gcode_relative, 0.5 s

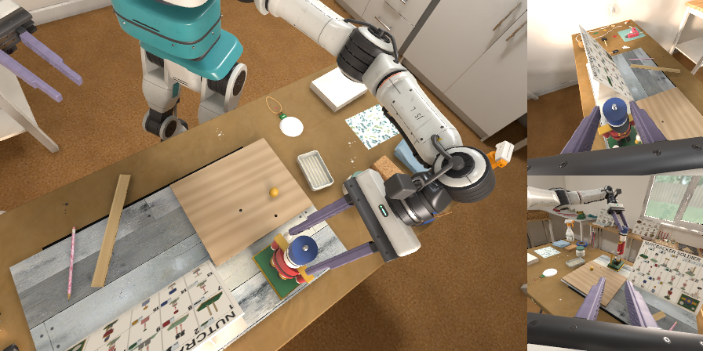R 428 44 337, 6 91 -40, 100 -6 0, 40. L 496 593 314, 52 -48 -71, -68 -73 0, 60. Base. Camera 635 518 801, -43 -9 -90, -43 90 11

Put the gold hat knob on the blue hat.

T2 G91 G1 X-24.4 Y17.8 Z4.4 A0.7 B0.7 C2.2 S59.7
